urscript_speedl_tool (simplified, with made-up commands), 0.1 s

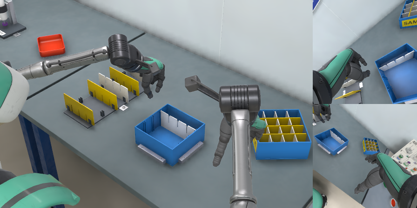R 143 713 747, -18 98 -4, 52 13 84, 96, tips 15 -12 123, 21 106 124, 4 106 125, -13 107 122, -28 104 102. L -24 813 1089, 3 100 4, -64 4 -77, 8, tips 15 -31 124, 15 -63 125, 6 -44 72, -10 -40 66, -21 -39 58. Base. Camera 1739, -1 62 79, 100 2 0

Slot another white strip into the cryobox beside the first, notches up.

right: speedl(in_tool([0.000, 0.000, 0.000, 0.00, 0.00, 0.00]), a=5)
right: rq_move(0)
right: set_thumb([0.000, 0.000, 0.000])
right: set_index([0.000, 0.000, 0.000])
right: set_middle([0.000, 0.000, 0.000])
right: set_ring([0.000, 0.000, 0.000])
right: set_little([0.000, 0.000, 0.000])
left: speedl(in_tool([-0.227, -0.013, 0.000, 0.10, -0.01, 0.04]), a=5)
left: rq_move(235)
left: set_thumb([0.000, 0.000, 0.000])
left: set_index([0.000, 0.000, 0.000])
left: set_middle([0.000, 0.001, 0.012])
left: set_ring([0.000, 0.000, 0.000])
left: set_little([0.000, 0.000, 0.000])
set_base([0.000, 0.000, 0.00])
